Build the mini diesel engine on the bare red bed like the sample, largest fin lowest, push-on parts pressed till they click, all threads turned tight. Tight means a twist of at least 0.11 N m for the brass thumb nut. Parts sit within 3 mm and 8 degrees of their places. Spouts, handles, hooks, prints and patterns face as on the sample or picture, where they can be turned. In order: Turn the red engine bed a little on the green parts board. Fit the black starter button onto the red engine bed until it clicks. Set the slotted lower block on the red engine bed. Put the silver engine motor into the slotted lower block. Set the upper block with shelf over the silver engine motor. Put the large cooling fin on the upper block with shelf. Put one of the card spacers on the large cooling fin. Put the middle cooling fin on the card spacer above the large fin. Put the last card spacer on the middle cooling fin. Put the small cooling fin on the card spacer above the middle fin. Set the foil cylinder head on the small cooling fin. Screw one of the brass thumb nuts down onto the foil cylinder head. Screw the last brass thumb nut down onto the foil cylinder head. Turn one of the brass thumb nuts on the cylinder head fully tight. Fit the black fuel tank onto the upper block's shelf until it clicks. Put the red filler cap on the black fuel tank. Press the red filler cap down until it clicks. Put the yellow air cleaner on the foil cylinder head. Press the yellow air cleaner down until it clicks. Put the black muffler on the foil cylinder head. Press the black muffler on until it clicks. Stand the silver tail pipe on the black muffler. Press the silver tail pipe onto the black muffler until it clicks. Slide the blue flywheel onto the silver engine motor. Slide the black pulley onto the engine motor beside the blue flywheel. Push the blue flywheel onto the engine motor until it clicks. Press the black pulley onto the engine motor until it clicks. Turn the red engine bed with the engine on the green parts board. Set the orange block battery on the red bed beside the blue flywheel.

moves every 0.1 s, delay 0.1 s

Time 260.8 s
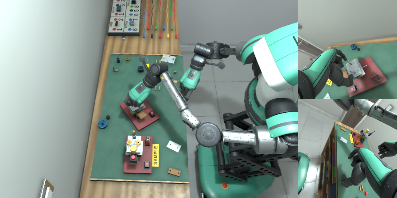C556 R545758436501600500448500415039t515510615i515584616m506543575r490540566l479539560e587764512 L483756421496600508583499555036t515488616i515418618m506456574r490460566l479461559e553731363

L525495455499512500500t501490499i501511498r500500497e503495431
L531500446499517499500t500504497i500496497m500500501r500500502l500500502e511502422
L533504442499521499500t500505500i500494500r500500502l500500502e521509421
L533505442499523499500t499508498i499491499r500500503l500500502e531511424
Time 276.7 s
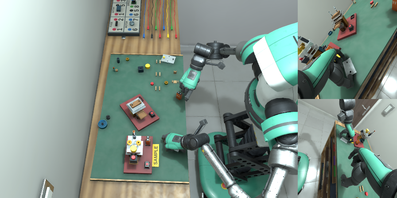C556 R545758436501600500447500415039t515510615i515584616m506543575r490540566l479539560e587764512 L525785380501600500588499452034t515487611i515420611m506456567r490459560l479459555e591737295

L483469518500490500500i501506498r500500499l500500499e472497516
L474468527501482499500t500493499i501507498m500499499
L467468533501475499500
L465469536501471500500t500491498i501508498m500499498r500499498l500500499
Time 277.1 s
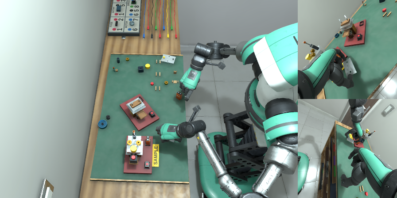C556 R545758436501600500447501415039t515510615i515584616m506543575r490540566l479539560e587764512 L515773389502600501596499473034t515487611i516420611m506456567r490459559l478459554e576737306

L465471537501469500500
L464472537501469500500t500490498i501510498m500500498r500499498l500499498
L464473537501469501500
L463474537501469501500
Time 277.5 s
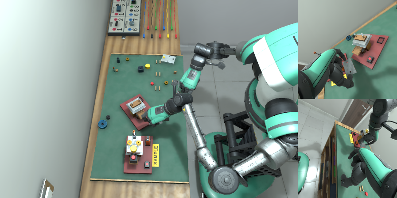C556 R545758436501600500447501415039t515510615i515584616m506543575r490540566l479539560e587764512 L500761404501600503599498516034t515487611i515420611m506455565r490458557l478459552e559734331

L463476537501469501500m500500498r500499499e478476571
L464478537501471501500
L468483533500479502500
L474491527500488502500
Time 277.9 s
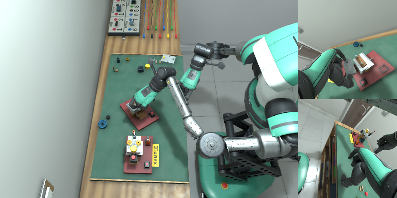C556 R545758436501600500447501415039t515510615i515584616m506543575r490540566l479539560e587764512 L486752419499600504585498552034t515487611i515420611m506455563r490457556l478458552e552724360

L482501516
L491509507
L496509501500500501500
hold
